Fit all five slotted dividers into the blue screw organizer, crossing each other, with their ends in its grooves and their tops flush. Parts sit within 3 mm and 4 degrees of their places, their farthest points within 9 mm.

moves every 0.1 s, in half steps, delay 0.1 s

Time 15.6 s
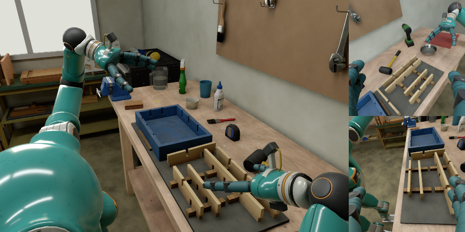C526 R533599376456546577589512544126t500425646i512574647m488574647e522620288 L474555446587541472461523411126t500575645i512426647m488426647e395583509

hold
R499490499 L499492499
R496472499501500499500e496478504 L494474497501500499500e500480500
R496452499501500496500e490458507 L490456496501500496500e494462497
R496440499e488444510 L490444496e486450495
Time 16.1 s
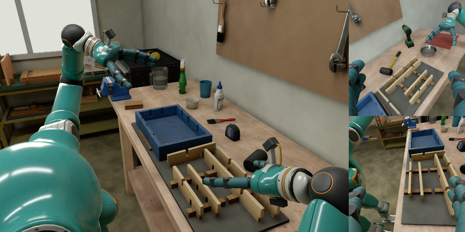C526 R533594376456546577589510544126t500425646i512574647m488574647e522618288 L473551446587540473461524411126t500575645i512426647m488426647e395581509

R497448500e486448512 L496450499500500500500e483450492
R500456500500500500500e482454511 L499456499e480452492
R503470500e479460511 L503466500e474456493
R504486501499500501500e475468512 L511482502500500503500e474464493
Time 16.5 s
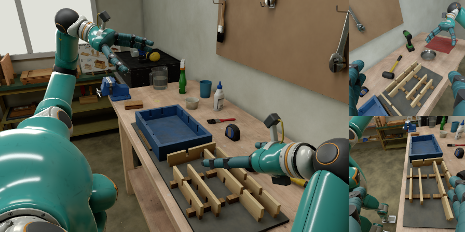C526 R532582376457546578589509544126t500425646i512574647m488574647e519606290 L471540445588539473461525411126t500575645i512426647m488426647e392569508

R507508504499500504500e481488512 L517502505499500504500e487482496
R507514504499500504500e492502506 L510508504
Re500508503 L506508503
L500498500500500500500
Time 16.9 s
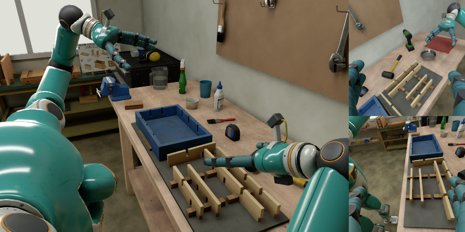C526 R534584377455545577589512544126t500425646i512574647m488574647e515602293 L474540446587541472461523411126t500575645i512426647m488426647e388565507

L496494499
E502501
E514510
E530522
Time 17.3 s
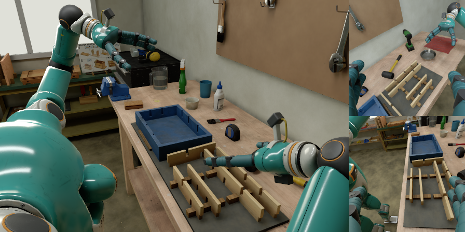C526 R533583376456546577589512544126t500425646i512574647m488574647e515602293 L474540446587541472461523411126t500575645i512426647m488426647e388565507

E540529
E532523
hold
hold
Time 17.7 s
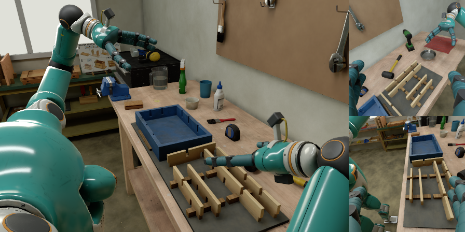C526 R533583377456546577589512544126t500425646i512574647m488574647e516602293 L474540446587541472461523411126t500575645i512426647m488426647e388565507

hold
hold
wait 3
B508498503
B523495508
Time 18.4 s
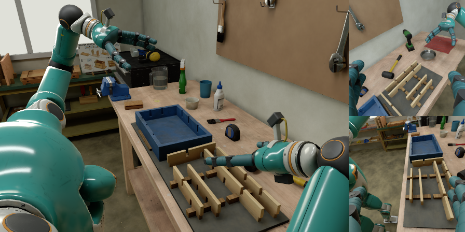C526 R533583376456546577589512544126t500425646i512574647m488574647e516602293 L474539446587541472461523411126t500575645i512426647m488426647e388565507

B538491514
B545490516
B544490515
B534492512
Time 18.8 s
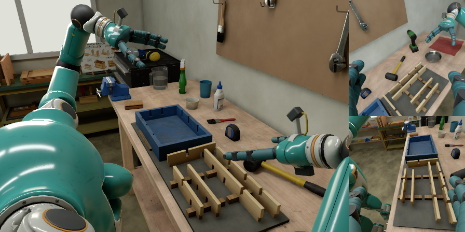C526 R548583382453546576587512547126t500425646i512574647m488574647e532602298 L486540450588541476464523410126t500575645i512426647m488426647e398565507

B517496507
hold
hold
hold
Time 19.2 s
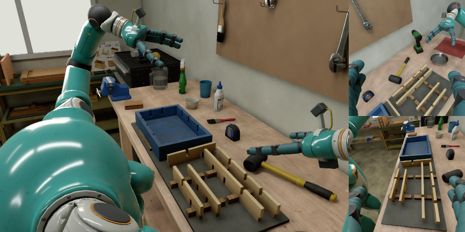C526 R558583387451545574586512550126t500425646i512574647m488574647e544602302 L494540453588541477466523409126t500575645i512426647m488426647e404565508

hold
hold
hold
hold
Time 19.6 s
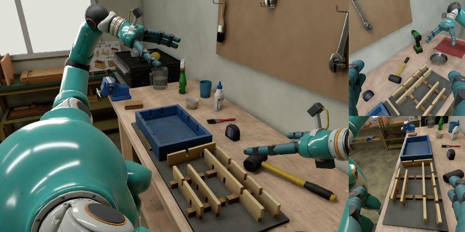C526 R557583386451546574586512549126t500425646i512574647m488574647e543602302 L493540452588541477466523409126t500575645i512426647m488426647e404565508

hold
hold
hold
hold
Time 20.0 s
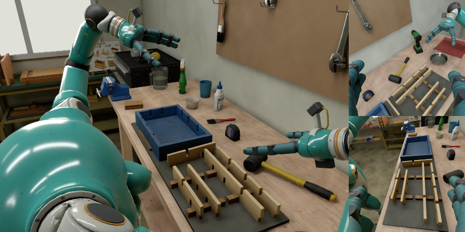C526 R556583386451546574586512549126t500425646i512574647m488574647e543602302 L493539452588541477466523409126t500575645i512426647m488426647e404565508

Le511506505
Le525510507
R502500499 L502502499t500497500i500504500m500504500
R507502483 L518518497501504504500t500488500i500512500m500512500e525510507
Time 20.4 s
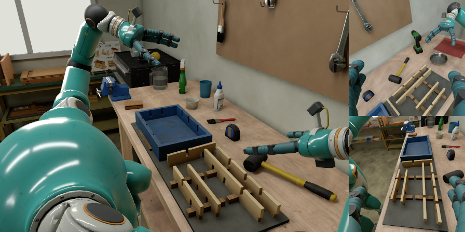C526 R556583386451546574586511549126t500425646i512574647m488574647e543602302 L492539452588541477466523409126t500575645i512426647m488426647e406566509

R514494464 L530528494502510506500t500488500i500512500m500512500
R520502452 L541542493502514510500t500490500i500511500m500511500
R521500449 L546548492501516512500t500493500i500511500m500511500
R521500446 L548552491501516512500t500494500i500511500m500511500
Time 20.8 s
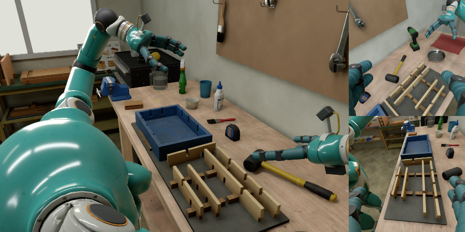C526 R558583381451546574586512549126t500425646i512574647m488574647e543602298 L497544452586545474461523411109t500564646i512438647m488438647e410567510

R522500448 L546554492502516510500t500494500i500511500m500511500e532508504
R522500448 L544554494504514509500t500494500i500511500m500511500
R521500449e491482472 L544558494502512510500t500493500i500511500m500511500
R518498456e488472469 L541556493503512508500t500492500i500511500m500511500
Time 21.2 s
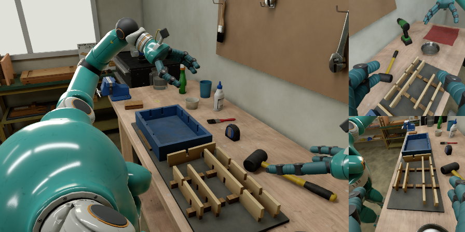C526 R564583368451545575586512549126t500425646i512574647m488574647e542601293 L509558450577553464447520417087t500556646i512452647m488452647e416568511

R512500465e491478477 L539558493503514508500t500491500i500512500m500512500
R508506480 L540562494502514510500t500491500i500512500m500512500
L543558495504512509500t500491500i500512500m500512500
L541556493504512509500t500492500i500512500m500512500
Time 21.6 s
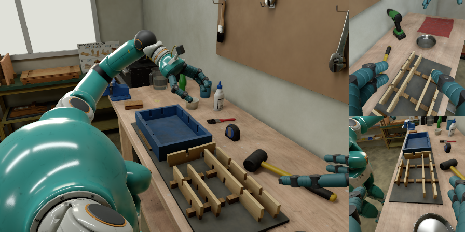C526 R567583360451545575586511549126t500425646i512574647m488574647e540597288 L517571448569559458438517424064t500546646i512465647m488465647e427575512

L540556494504512509500t500489500i500512500m500512500
L540556494504512509500t500488500i500506500m500506500
L541556493505514507500t500488500i500506500m500506500
L541556493505514507500t500487500
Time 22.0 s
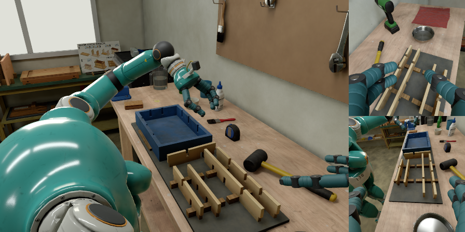C526 R567583360451546574586511549126t500425646i512574647m488574647e540597288 L526584447560565453430514430039t500534646i512478647m488478647e438582511

L541558493504512509500t500493498i500507498m500507498
L541558493506512508500t500497500i500501500m500501500
L541558493506512508500t500497500
L541556493506512508500
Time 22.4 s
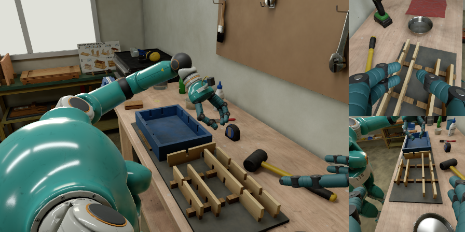C526 R567583360451546574586511549126t500425646i512574647m488574647e540597288 L536597445550571450422512439023t500523645i512483646m488483646e448589507

L541556493506512508500t500497500i500499500m500499500
L541558493505512507500
L540560494505512507500
L537560494505512507500
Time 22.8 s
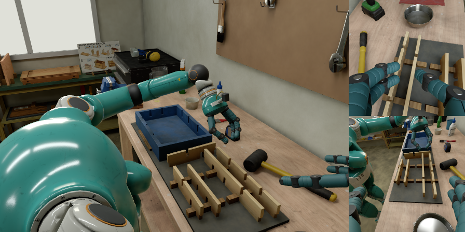C526 R567583360451546574586511549126t500425646i512574647m488574647e540597288 L544610444541575448416509447022t500521646i512481647m488481647e458594503

L537560494505510507500
L535562495506510505500
L533562494506510505500
L528552495505508507500
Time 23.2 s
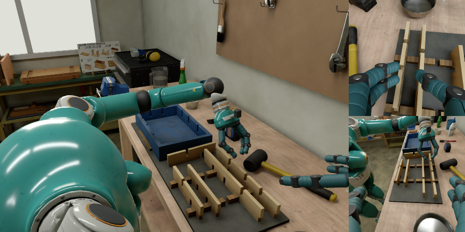C526 R567583360451546574586511549126t500425646i512574647m488574647e540597288 L551622443533579448412506454022t500521646i512481647m488481647e466599497

L522540497503506505500
L512522499
L502508499502500499500
hold
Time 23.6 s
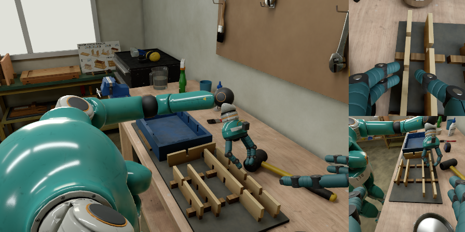C526 R567583360451546574586511549126t500425646i512574647m488574647e540597288 L557633442526582448409504459022t500521646i512481647m488481647e472601492

hold
R500500500 L501514504
L502530506500498500500
L501538504
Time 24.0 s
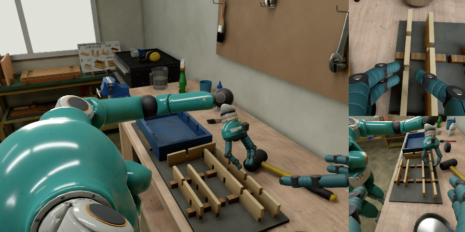C526 R567583360451546575586511549126t500425646i512574647m488574647e540597288 L557633442527582449409505459022t500521646i512481647m488481647e471602492

L498538501
L500534500
L500528500
L500518500
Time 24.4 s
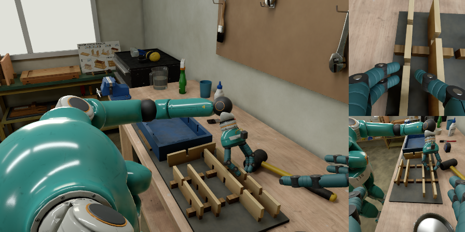C526 R567583361451546574586511549126t500425646i512574647m488574647e540597288 L557642443527582449409505459022t500521646i512481647m488481647e470606492

L500506500
hold
hold
Lt500494500i500505500m500505500
hold
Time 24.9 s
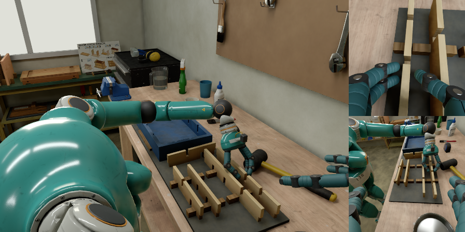C526 R567583360451546574586511549126t500425646i512574647m488574647e540597288 L557644443527582449409505459022t500521646i512481647m488481647e470607492

Lt500494500i500505500m500505500
Lt500494500i500505500m500505500
Lt500494500i500505500m500505500
Lt500494500i500505500m500505500
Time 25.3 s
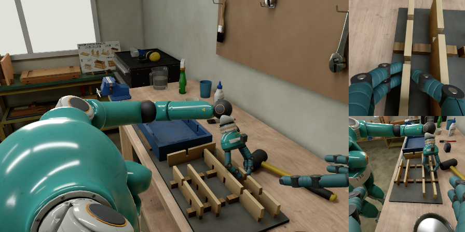C526 R567583360451546574586511549126t500425646i512574647m488574647e540597288 L557644443527582449409505459010t500514646i512486647m488486647e470607492

Lt500494497i500505498m500505498
Lt500483491i500513494m500513494
Lt500473484i500521489m500521489
Lt500471482i500523488m500523488
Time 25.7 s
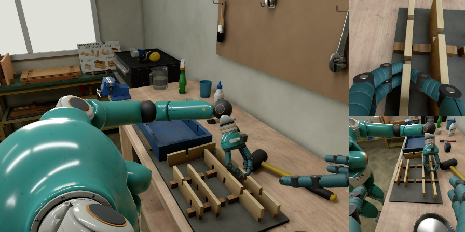C526 R567583360451546574586511549126t500425646i512574647m488574647e540597288 L557644443527582449409504459006t500511646i512488647m488488647e470607492

L500490500t500471482i500523488m500523488
L500474500
L500458500
L500448500t500472483
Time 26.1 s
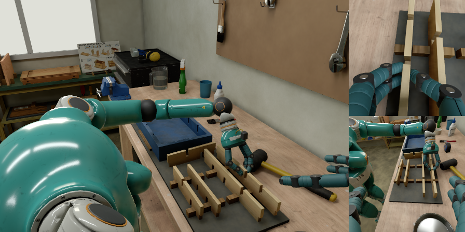C526 R567583361451546574586511549126t500425646i512574647m488574647e540597288 L557641443527582449409505458005t500510645i512489646m488489646e470606492

L500446500
L500452500
L500468500
L500486500
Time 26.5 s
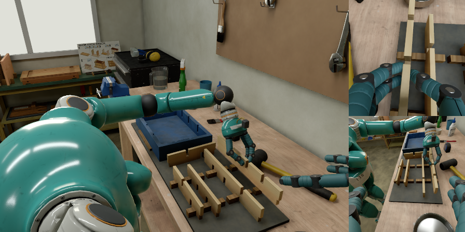C526 R567583360451546574586511549126t500425646i512574647m488574647e540597288 L557630443527582449409505458005t500510645i512489646m488489646e471600493

hold
hold
L497474502502498499500
L493450505503494498500
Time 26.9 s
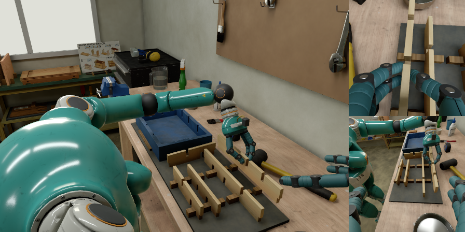C526 R567583361451546574586512549126t500425646i512574647m488574647e540597288 L557629443527582449409504458005t500510645i512489646m488489646e472600493

L484456516502482499500
L473478528500470500500
L468488534498464501500
L466488536498462501500
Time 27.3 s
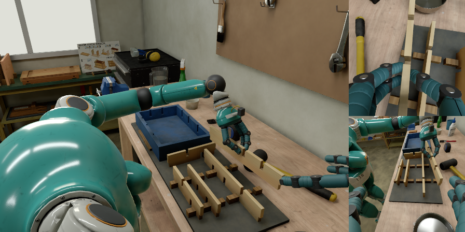C526 R567583360451545575586512549126t500425646i512574647m488574647e540597288 L553621447536582455417506444005t500510645i512489646m488489646e467596497

L465490534498462501500
L467490533500462500500
L468490534499462503500
L468490534498462501500
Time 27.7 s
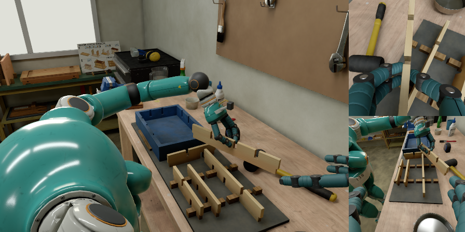C526 R567583360451545575586511549126t500425646i512574647m488574647e540597288 L546619454546582466434506425005t500510645i512489646m488489646e455593504

L468494534500460500500
L467496533501460502500
L467498533499462503500
L470500533500462500500
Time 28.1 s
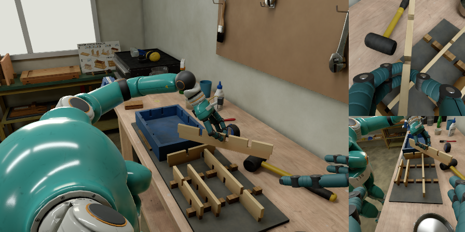C526 R567583360451545575586511549126t500425646i512574647m488574647e540597288 L539617463555582483463505407005t500510645i512489646m488489646e445590508

L470500533500462500500
L468500534501462502500
L468498534501462502500
L470500533500460500500
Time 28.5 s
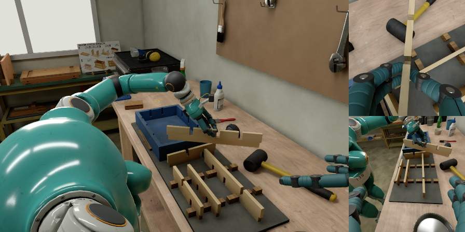C526 R567583361451545575586511549126t500425646i512574647m488574647e540597288 L532617471557582499491505401005t500510645i512489646m488489646e438587510

L470500533500460500500
L470500533500462500500
L470500533500462500500
L470500533501462502500
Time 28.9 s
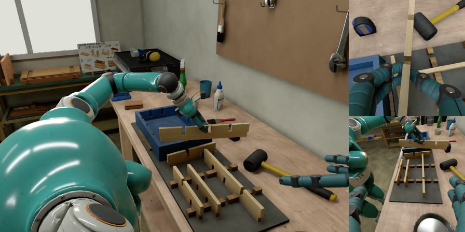C526 R567583361451546575586511549126t500425646i512574647m488574647e540597288 L525617478556582516520505402005t500510645i512489646m488489646e433584511

L470498533501462502500
L470498533500460500500
L470500533500460500500
L471500535501462502500
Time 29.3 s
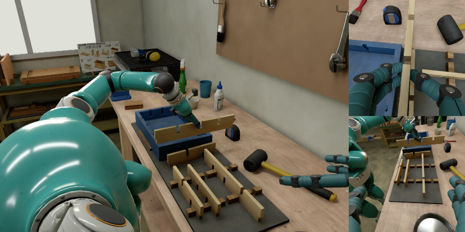C526 R567583360451546575586511549126t500425646i512574647m488574647e540597288 L518617486549582531548505413005t500510645i512489646m488489646e431582512

L472500534501462502500
L472500534500462500500
L472500534500462500500
L471500535501462502500
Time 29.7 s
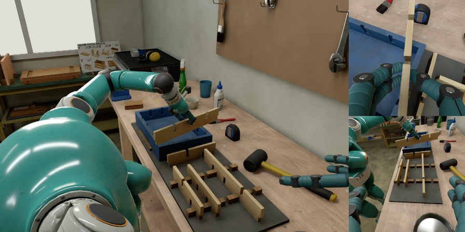C526 R567583360451546574586511549126t500425646i512574647m488574647e540597288 L512617493539582543569505427005t500510645i512489646m488489646e430581512

L471500535501462502500
L471498535500460500500e500490500
L471498532500460500500e497478499
L471500532500462500500e494474499
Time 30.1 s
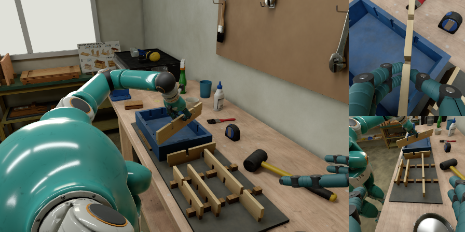C526 R567583361451546574586512549126t500425646i512574647m488574647e540597288 L504617502523582553589505454005t500510645i512489646m488489646e430580512

L471498535500462500500e496476498
L471502535499462503500e497478499
L472500537501462502500e494476499
L472500537500462500500e493478497
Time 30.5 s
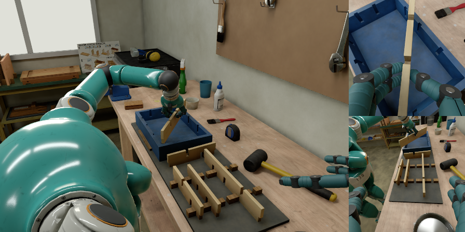C526 R567583361451546574586512549126t500425646i512574647m488574647e540597288 L497617509506582557598506481005t500510645i512489646m488489646e429575512

L471506535500462500500e496484498
L472512534500462500500e497494499
L473514535500462500500e496498501
L472514537501462502500e497492499
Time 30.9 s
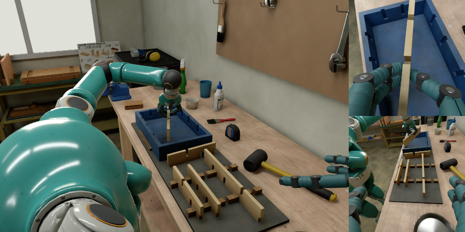C526 R567583360451546574586512549126t500425646i512574647m488574647e540597288 L491619516492582557600505507005t500510645i512489646m488489646e428572511

L472516534501464502500e497492499
L474512530500466500500e497500499
L480508524500474500500
L489508515500482500500
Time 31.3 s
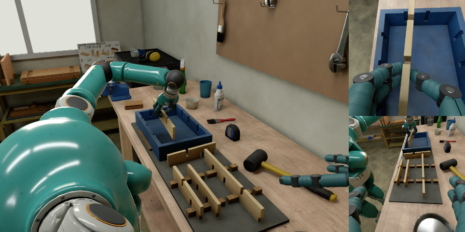C526 R567582360451546575586511549126t500425646i512574647m488574647e540597288 L484622524475582552593505537005t500510645i512489646m488489646e427571511

L496506508
hold
hold
L499498498500500500500
L500500500
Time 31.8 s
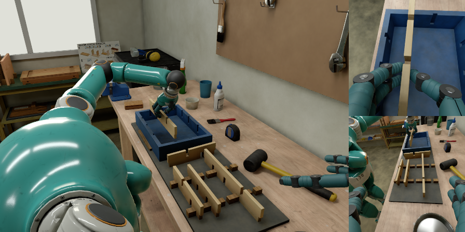C526 R567583360451546574586511549126t500425646i512574647m488574647e540597288 L483623526472582550591505542005t500510645i512489646m488489646e427572511

L499508503503500501500
L497518507504498502500
L498524504
L501524502
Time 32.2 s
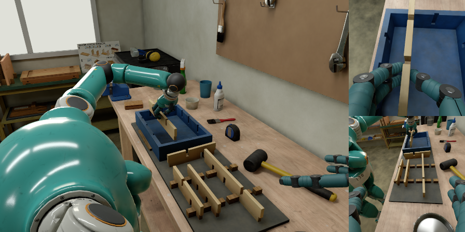C526 R567583360451546574586511549126t500425646i512574647m488574647e540597288 L483626527471581551590506543005t500510645i512489646m488489646e427572511

L500522500
L500518500
hold
L500502500t500473484i500524488m500524488
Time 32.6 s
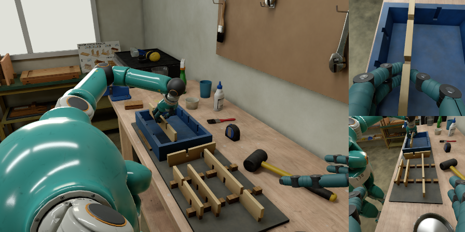C526 R567583361451546574586511549126t500425646i512574647m488574647e540597288 L483630527471581551590506543005t500510645i512489646m488489646e428574511

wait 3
L502500499
L502502499
L500506500
L500508500
